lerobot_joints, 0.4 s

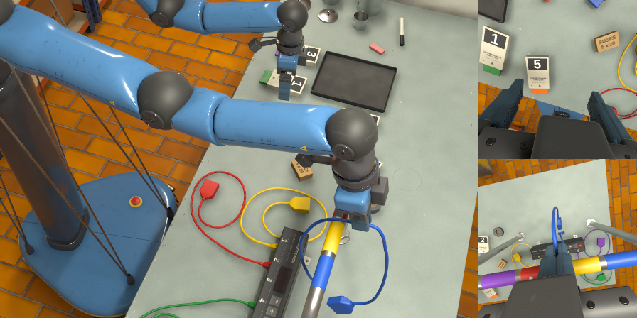R joints 15 76 35 1 -98 -4, 776 -404 515, 22 -4 -98, -19 -98 0, 5. L joints -6 27 77 0 -105 6, 594 166 222, 0 0 -100, 0 -100 0, 94. Torso joints 802. Camera 665 -953 1427, -10 57 -81, 99 17 -1
{"right_j1.pos": 15.4, "right_j2.pos": 76.2, "right_j3.pos": 34.6, "right_j4.pos": 0.9, "right_j5.pos": -97.9, "right_j6.pos": -4.3, "right_grip.pos": 5, "left_j1.pos": -5.5, "left_j2.pos": 27.3, "left_j3.pos": 77.3, "left_j4.pos": 0.0, "left_j5.pos": -104.6, "left_j6.pos": 5.5, "left_grip.pos": 100, "t1.pos": 802.0}

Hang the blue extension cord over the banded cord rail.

{"right_j1.pos": 15.5, "right_j2.pos": 76.6, "right_j3.pos": 33.4, "right_j4.pos": 1.1, "right_j5.pos": -97.6, "right_j6.pos": -4.4, "right_grip.pos": 0, "left_j1.pos": -5.5, "left_j2.pos": 27.3, "left_j3.pos": 77.3, "left_j4.pos": 0.0, "left_j5.pos": -104.6, "left_j6.pos": 5.5, "left_grip.pos": 100, "t1.pos": 802.0}
